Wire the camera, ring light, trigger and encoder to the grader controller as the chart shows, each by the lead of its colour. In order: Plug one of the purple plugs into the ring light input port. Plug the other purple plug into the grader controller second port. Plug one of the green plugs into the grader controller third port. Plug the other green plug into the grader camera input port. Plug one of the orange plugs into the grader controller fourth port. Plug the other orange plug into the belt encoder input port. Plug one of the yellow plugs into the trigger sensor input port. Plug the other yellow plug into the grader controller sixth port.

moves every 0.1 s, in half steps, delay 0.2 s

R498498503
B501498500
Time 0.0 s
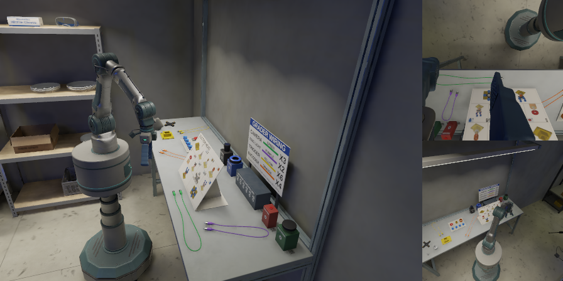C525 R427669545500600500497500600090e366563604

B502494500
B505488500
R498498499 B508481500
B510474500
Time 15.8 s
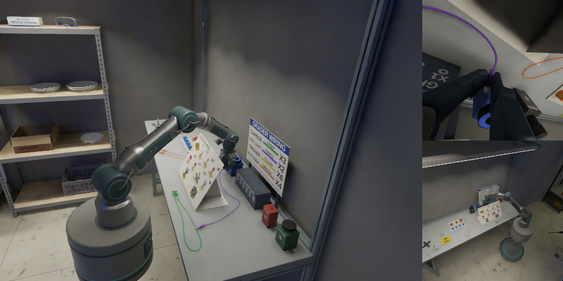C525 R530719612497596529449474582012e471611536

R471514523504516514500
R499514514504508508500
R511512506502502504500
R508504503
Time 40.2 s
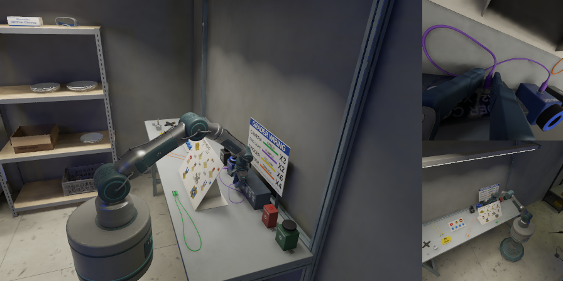C525 R545727582490594533470465589018e484612521

R498480493
R501466488
R502458484
R502454481500500500504
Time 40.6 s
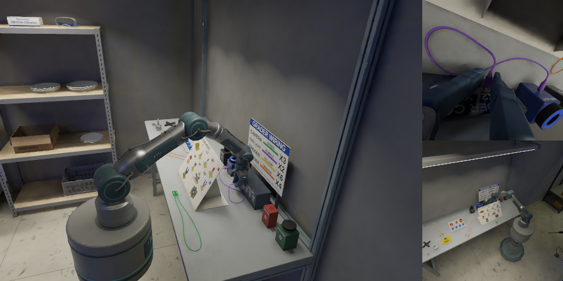C525 R545725582490594533470465589018e484611520

R499454482
R498464486
R499482492
hold
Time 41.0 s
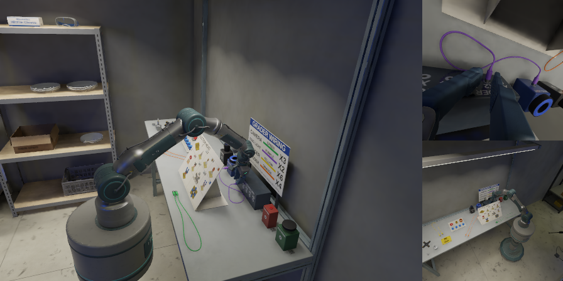C525 R546716578490594533470465589022e482606518

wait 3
R497496498
hold
hold
R499480494498496496500
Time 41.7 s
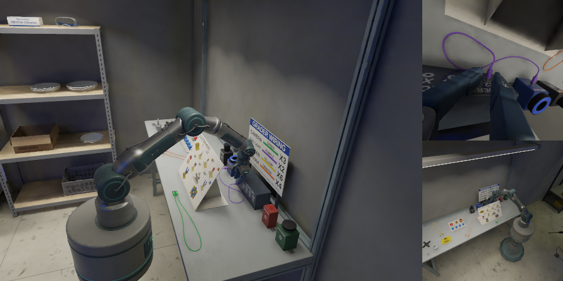C525 R546715578490594533470465589022e482605517

R499460492499490492500
R495434496498484486500
R492418501496478482500
R485404506494474478500
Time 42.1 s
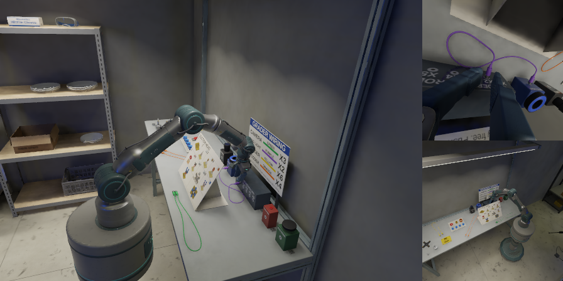C525 R546711577492594532465467588022e480602516

R475398506494470478500
R463398504494470478500
R453402501496470479500
R441408497496468479500
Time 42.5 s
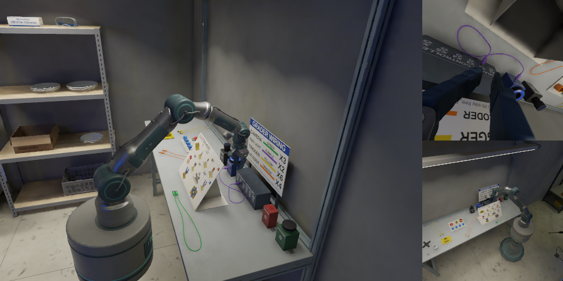C525 R542691578501596528444477580022e470590515

R434412497495468481500
R425420495494468482500
R418428491494468485500
R410446488493466487500
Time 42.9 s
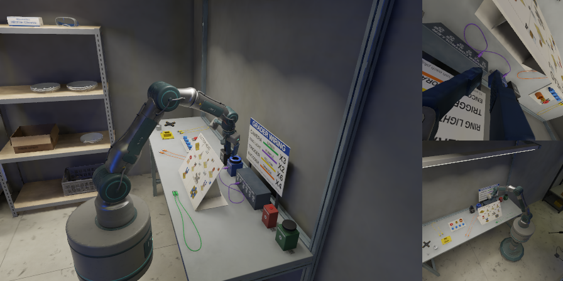C525 R530673579510596526425490565022e455576510

R405464489490464490500
R401492491491464493500
R401516491490464497500
R403542487490464500500
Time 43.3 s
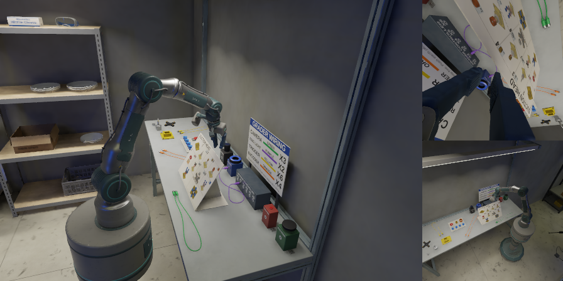C525 R512664577513596524411501545022e440566504

R409558490489464501500
R415572492489466504500
R421578494489466507500
R427584493487466510500
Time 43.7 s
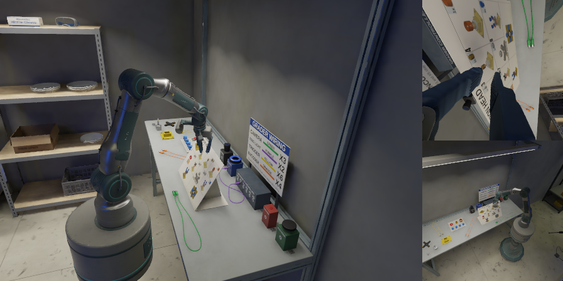C525 R493673575509598520402505520022e432563502

R429588493489466511500
R432590495489466514500
R434588494488468516500
R437588493489468517500
